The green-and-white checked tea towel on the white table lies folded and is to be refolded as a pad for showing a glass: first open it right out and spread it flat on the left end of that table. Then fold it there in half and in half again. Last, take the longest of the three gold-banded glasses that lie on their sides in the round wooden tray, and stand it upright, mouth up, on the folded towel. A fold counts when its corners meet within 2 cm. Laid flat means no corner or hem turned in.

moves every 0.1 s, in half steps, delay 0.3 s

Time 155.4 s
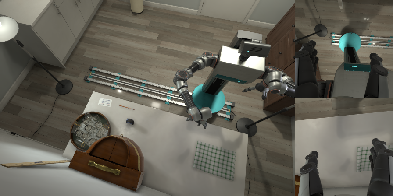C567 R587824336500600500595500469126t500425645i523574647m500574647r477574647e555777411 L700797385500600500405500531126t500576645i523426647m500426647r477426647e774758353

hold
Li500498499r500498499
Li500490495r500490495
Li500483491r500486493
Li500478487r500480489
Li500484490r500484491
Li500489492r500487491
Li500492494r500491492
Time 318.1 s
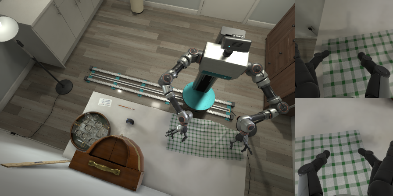C567 R553858309473571435405493531070t500456645i523602629m500543647r477603629e527790414 L673858287483571432405507531070t500545645i523398629m500457646r477398629e760825364

hold
R500510500 L501510502
R498520501 L501522502
R498532501 L501534502498500501500
R500540500 L501540502
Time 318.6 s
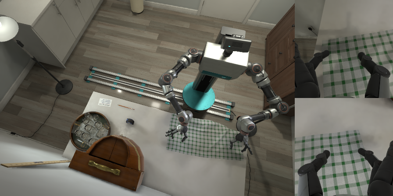C567 R553858309473571435405493531070t500456645i523602629m500543647r477603629e527790414 L673858287483571432405507531070t500545645i523398629m500457646r477398629e760825364

R500538500 L501538502
R498530501 L500532500
R501522502 L500524500
R501516502 L501516502
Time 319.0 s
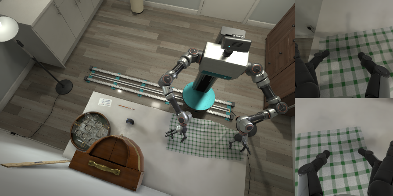C567 R552866309473571435405493531070t500456645i523602629m500543647r477603629e527795413 L674865288482570431405507531070t500545645i523398629m500457646r477398629e760829366

R500510500 L501510502
R500508500500500500500
hold
L500508500501500497500
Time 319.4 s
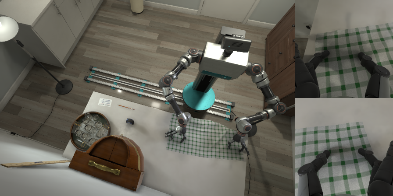C567 R552869310473571434405493531070t500456645i523602629m500543647r477603629e527796413 L674869288482570431405506531070t500545645i523398629m500457646r477398629e760831366

hold
Rt500499500 L499508498
R495506496 L496508493e494494494
R492506491 L492506484
R485506483 L488506472t500501500
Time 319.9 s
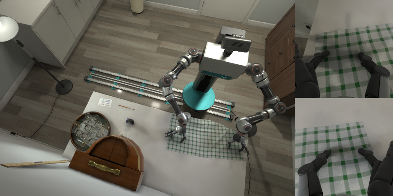C567 R552869310474570434405494531069t500456645i523602629m500543647r477603629e527796413 L674869288482570431405506531070t500544645i523398629m500457646r477398629e760831366

R480506479 L485506467
R477506474 L478506460
R476506468 L475506452t500501500
R475506466 L473506448
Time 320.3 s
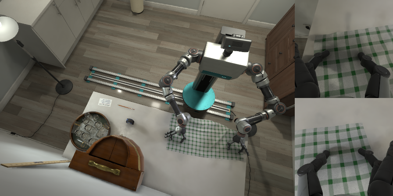C567 R551869308474570434405494531071t500455645i523602629m500543647r477603629e527797413 L672869285482570431405506531070t500544645i523398629m500457646r477398629e758830365

R475506466t500501500 L474506450t500501500e454494479
R475506466 L474504450e455492480
R476506468 L473504448e452496482
R476506468 L473504448e450498483
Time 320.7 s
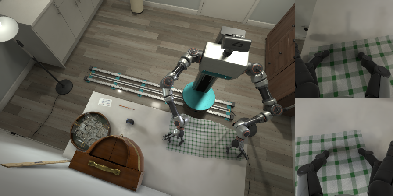C567 R546869301474571434405494531071t500454645i523602629m500543647r477603629e530799411 L667869275482570431405506531070t500545645i523398629m500457646r477398629e748830360

R475506466t500502500 L473504448e448498485
R475506466 L474504450e449494486
R475506466 L474504450
R476506468 L474504450t500500501
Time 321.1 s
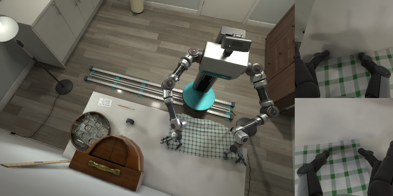C567 R541869295474571434405494530071t500455645i523602629m500543647r477603629e534802408 L661869264482570431405506531071t500545645i523398629m500457646r477398629e737829356

R476506468 L474504450
R475506466 L473504448
R478504467 L474506450
R480504470 L478504457
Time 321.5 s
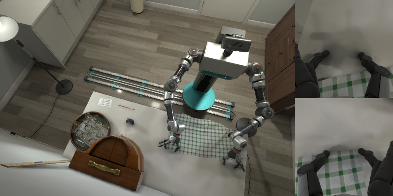C567 R537869289474571434405494530070t500455645i523602629m500543647r477603629e538805405 L656869255482570431405506531071t500545645i523398629m500457646r477398629e728828354

R483506475t500501501 L481504465
R487506482 L486504473
R489506486 L490504480
L494506487
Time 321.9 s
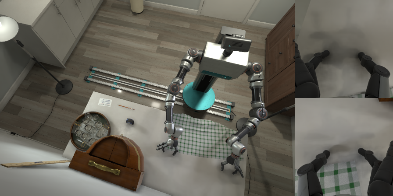C567 R532869282474571434405494531070t500456645i523602629m500543647r477603629e545809401 L651869245482571431405506531070t500545645i523398629m500457646r477398629e714826352

hold
hold
Rt500501500 Lt500500499
R497502499t500497500m500503500 L502502499t500504499m500497500
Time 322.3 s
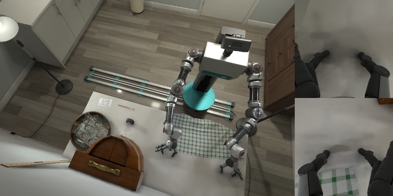C567 R531869280474571434405494531070t500456645i523602629m500543647r477603629e550811399 L649869241482570431405506531070t500545645i523398629m500457646r477398629e706825352

R501488506t500494500m500505500 L504488507t500506499m500495500e525490494
R506468517t500494500 L507468519t500507500
R515452533504500500500 L516450537503498498500t500504500
R522450543510500497500t500498500 L527446552511496498500t500501500m500499500
R523468538516498492500 L536466560520492497500
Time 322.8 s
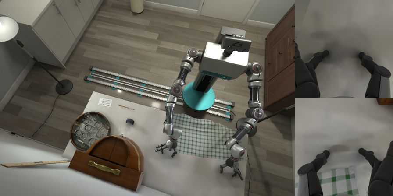C567 R531869280474571434405493531073t500454645i523602629m500545647r477603629e548810400 L649868241482570431405507531075t500547645i523398629m500455646r477398629e708824352

R525488529524498490500 L542490561528490497500t500499500e548480499
R526498527528498488500 L545504562533488496500e542480500
R529500529528496488500 L546504564533488496500
R530502531526496489500 L545502566532488495500
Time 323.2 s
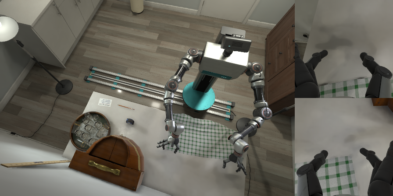C567 R535859289476577440405494530080t500450645i523602629m500548647r477603629e539801404 L656859254487577438404505527080t500550645i523398629m500452646r477398629e724820351

R528504530527496491500 L545502566534488494500
R528504530529496490500 L547506565535486495500
R528504527526498489500 L545506562533488496500e531488505
R522504521521498492500 L536504551527490495500
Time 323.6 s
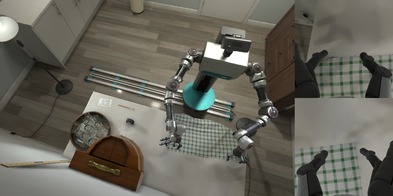C567 R542860296484589457404496526080t500450645i523602629m500548647r477603629e542800402 L666860268494590456402503519080t500550645i523398629m500452646r477398629e732818352

R517502516515498493500 L526500538521492496500
R508502509 L512502521
R502502503503500498500
hold
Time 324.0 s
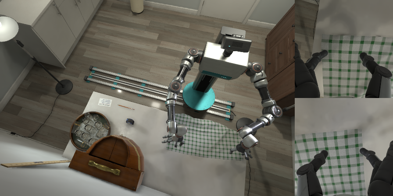C567 R547861301491595472403498524080t500450645i523602629m500548647r477603629e546800400 L674861280499596473401502511080t500550645i523398629m500452646r477398629e737816352

hold
R500506500 L500506500
R500514500 L500514500
R499524498 L500524500501500502500
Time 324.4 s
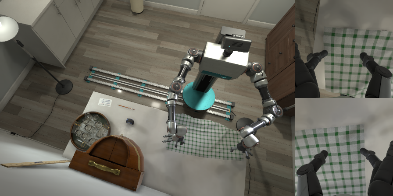C567 R548861302493597475403499524080t500450645i523602629m500548647r477603629e547800399 L675861283500598478401502510080t500550645i523398629m500452646r477398629e738816353

R499530498499500498500 L500530500
R500528500 L502528499
R500522500 L500522500
R500516500 L500516500499500503500
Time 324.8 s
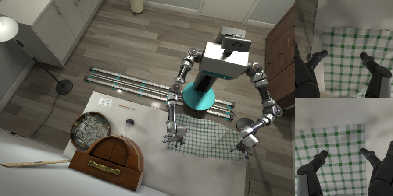C567 R548865302493597475403499524080t500450645i523602629m500548647r477603629e547803399 L675865283499598479400501510080t500550645i523398629m500452646r477398629e738818353

R500512500 L500512500
hold
L500504500
hold
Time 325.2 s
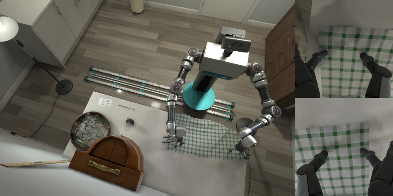C567 R548869302494597475403500524080t500450645i523602629m500548647r477603629e548805399 L675869283498598479400500510080t500550645i523398629m500452646r477398629e739820354

R500502500
hold
Rm500500499
R500504500t500506500m500495500 Lt500495500m500506500
R502504499t500512500m500490500 L497504499t500489500m500512500
R503504498m500488500 L496504500t500489500m500513500
R505504497m500488500 L494504501t500491500m500513500
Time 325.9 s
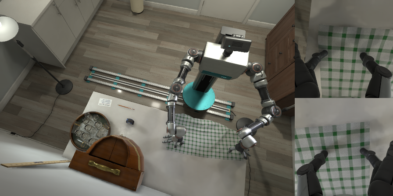C567 R548869302493597475403499524079t500450645i523602629m500547646r477603629e548805399 L675869283498598478400501510079t500549645i523398629m500452646r477398629e738821354

R503506498t500507499m500490500 L495504499t500491500m500505500
R503506498t500509499m500495500 L495504499t500496500m500505500
R503506498t500504500m500496500 L495504499t500496500m500505500
R503504498t500505500 L496504500t500495500
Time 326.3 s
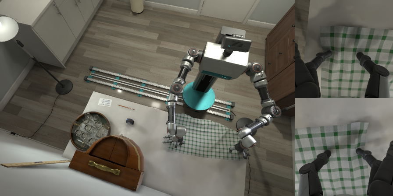C567 R549869302494597475403500524058t500459645i523602629m500535647r477603629e548805399 L674869283498598478400500510057t500539645i523398629m500464646r477398629e738821354

R503504498t500504499m500493499r500499501 L496504500m500507499r500500501
R504506500t500515497i500496504m500478494r500495504 L493504500t500484497i500504504m500523495r500503503
R504504500t500524493i500494505m500465487r500494505 Lt500474493i500506505m500535487r500506505
R503504498t500521495i500494505m500473491r500494505 L496504500t500478494i500506505m500527490r500506505
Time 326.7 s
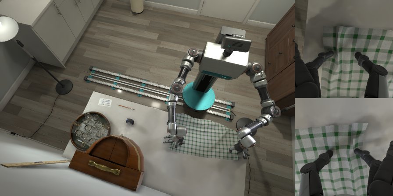C567 R549869302493597475403500524051t500464645i523602629m500533646r477603629e548805399 L674869283498598478400500510051t500536645i523398629m500468646r477398629e737821354

Rt500494502i500503497m500515505r500503497 L496502500t500486497i500506505m500511497r500506505
Rm500526509r500505496 Lt500498502i500506505m500495506r500506505
Rt500484504 Lt500504504i500507505m500487509r500507505
Rt500487503m500512502 Lt500504503i500503502m500490506r500507505
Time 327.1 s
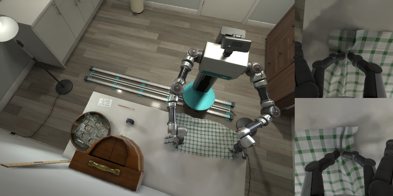C567 R550870301494597475403500524005t500483641i523597633m500505639r477597633e549805399 L672870283498598479400500510000t500515640i523404634m500497637r477403634e736821353

R502504499t500490502m500506501 Lt500505503i500496497m500489504r500498498
Rt500491502m500505501 Lt500511502i500491493m500488502r500489492
R499502498t500493501 Lt500518502i500491493m500484502r500489492
Lt500521501m500486501r500491493
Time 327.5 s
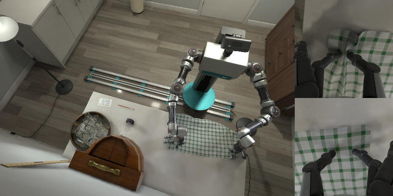C567 R550869302494597475403500524042t500470644i523602629m500529646r477603629e549805399 L672870283498598478400500510012t500517643i523409639m500487645r477410639e736821353

Rm500501500 Lt500519500m500488500
Rm500499500 Lt500515500i500496497m500491500
Rt500499500 Lm500492500
Rt500498500 Lt500505500
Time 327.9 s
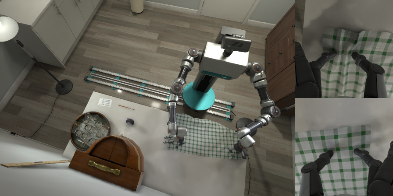C567 R550869302494597475403500524050t500464645i523603629m500532647r477603629e549805399 L672869283498598478400500510044t500534645i523400631m500472646r477398630e736821353

Rt500505499i500498502m500492498r500499501 Lt500501500
R502502499t500507499i500496504m500489498r500497502 L502502499t500507500i500498498m500488501
R500496500498500501500t500497502i500497503m500502502r500498502 L502496499498500501500t500512499m500481500
R501488502497502502500t500473504i500499500m500529505r500500499 L501488502496502500500t500516499m500474499
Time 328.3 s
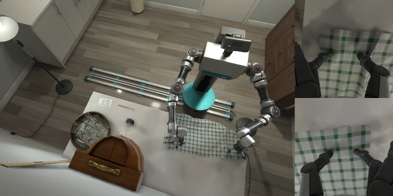C567 R550869302494597475403500524049t500464645i523602629m500530647r477603629e549805399 L672869283498598478400500510057t500542645i523399631m500467646r477397629e736821353

R499478503495502503500t500461501i500502498m500547501r500502498 L499480503493504500500t500513500m500479499
R499472503492502502500t500463498i500504497m500541498 L500472504493504500500t500512501m500486500
R500470504492502502500i500503498 L503470505491504501500t500514501m500489501
R498472508493502504500i500503497r500503498 L506472506490504499500t500517500m500488500
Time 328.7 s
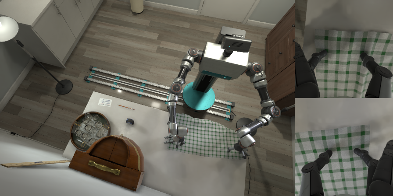C567 R550867302492596473403499524084t500448649i523598633m500549651r477600631e546803400 L672867283498597475401501511094t500555644i523399631m500444646r477397629e738820354

R493480511491502505500t500495498 L510482505488506500500t500512500m500489500
R490488515489502505500i500502498r500504496 L514490508487506501500t500507500
R487496517489502505500r500502498 L515496510487508501500t500504500
R485498521489502505500 L516498511487508501500t500503500
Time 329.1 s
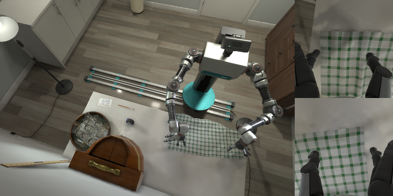C567 R550861303489594467403498526126t500426646i523601631m500573647r477600632e542800402 L673861284497595469401502514121t500569645i523399631m500430646r477397629e741819354

R483502522489502505500 L519502512486508504500
R483502522489502505500 L521504511486508504500
R483502522489502505500 L521502511485506502500m500501500
R483504522489502505500 L519502512487506501500
